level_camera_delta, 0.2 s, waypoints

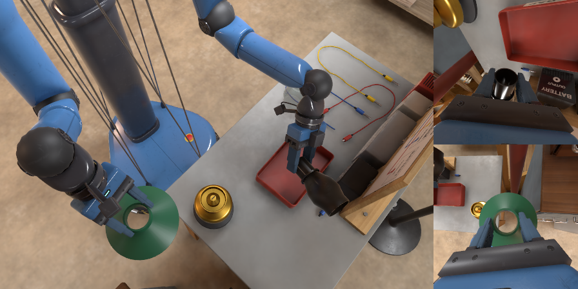R -158 628 119, 42 87 -26, -51 -1 -86, 55. L 227 802 291, -4 80 -59, 84 35 42, 46. Base. Camera 967, 0 92 40, 100 0 0

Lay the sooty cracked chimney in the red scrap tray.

R500500500500500500496 L519510521505527484496 B500500500
